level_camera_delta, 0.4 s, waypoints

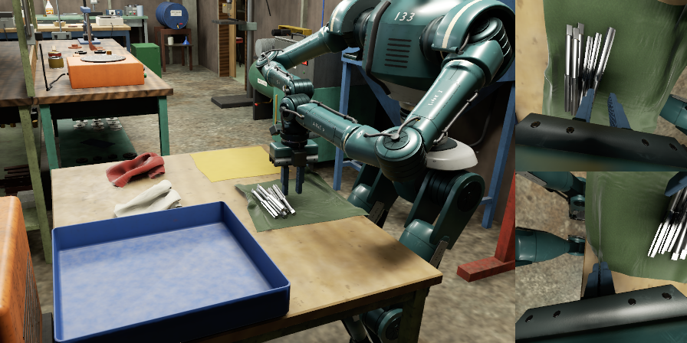R 136 471 1238, 7 99 -15, -72 -5 -69, 2. L 94 474 1073, 0 100 0, 96 0 29, 26. Base. Camera 518, 1 37 93, 100 -2 0

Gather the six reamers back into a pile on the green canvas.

R500500500500500500498 L493508547500504500500 B500500500
